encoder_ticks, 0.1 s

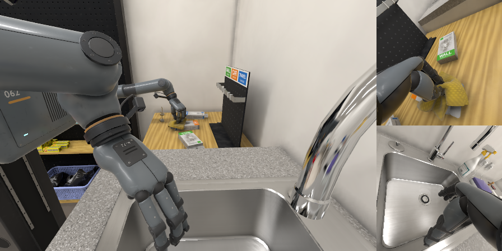R joints 110 89 -105 117 -108 75 -93, 521 -262 193, 0 0 -100, 82 -57 0, 96, tips 17 -13 122, 29 106 123, 6 107 125, -18 107 121. L joints -9 64 15 102 89 -71 -38, 481 481 54, 0 0 -100, -78 62 0, 0, tips 14 -35 124, 24 -52 125, 6 -53 125, -13 -48 121. Torso joints 597. Base. Camera 593 -466 440, -5 92 -40, 100 5 0
3304,3060,855,3382,823,2898,995,96,17,-13,122,29,106,123,6,107,125,-18,107,121,1945,2781,2224,3212,3059,1245,1614,0,14,-35,124,24,-52,125,6,-53,125,-13,-48,121,597,0,0,2048

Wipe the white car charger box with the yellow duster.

3304,3058,855,3381,823,2898,995,96,17,-13,122,29,106,124,6,107,125,-18,107,121,2020,2780,2165,3152,3051,1247,1602,0,21,-70,108,22,-31,115,6,-42,119,-13,-48,121,597,0,0,2048
